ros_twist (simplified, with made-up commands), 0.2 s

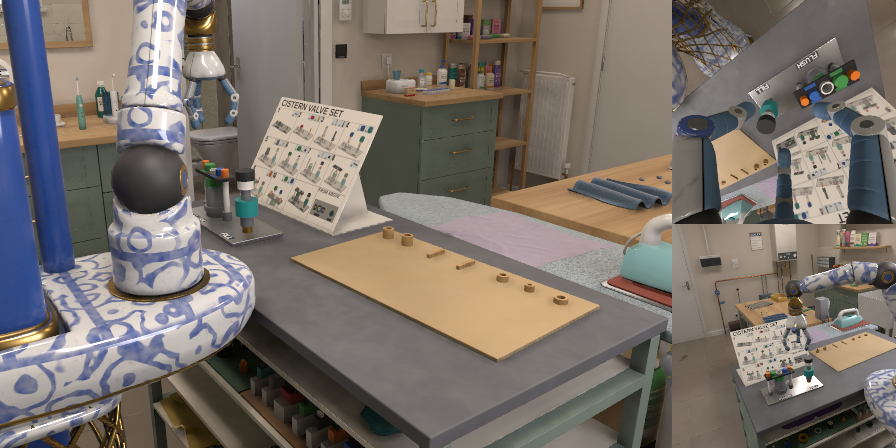R 336 404 266, 3 -1 -100, 88 48 2, 73, tips 0 -45 146, 39 23 146, -38 23 146. Base. Camera -250 -947 503, 54 78 -32, 82 -57 0

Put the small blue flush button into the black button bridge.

finished: true
